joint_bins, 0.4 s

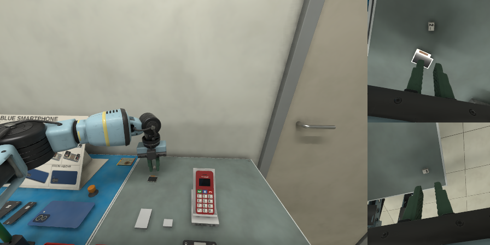R joints 145 58 -101 133 103 -87 55, 383 -230 90, 0 0 -100, 33 -94 0, 22. L joints 136 48 -104 88 -81 86 -111, 576 311 55, -1 0 -100, 50 -87 0, 18. Torso joints 303. Base. Head 22 22. Camera 232 35 439, 86 35 -38, 37 -93 0

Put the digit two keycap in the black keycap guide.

128 128 128 128 128 128 128 50 120 119 128 88 128 126 137 42 128 128 128 128 128 128
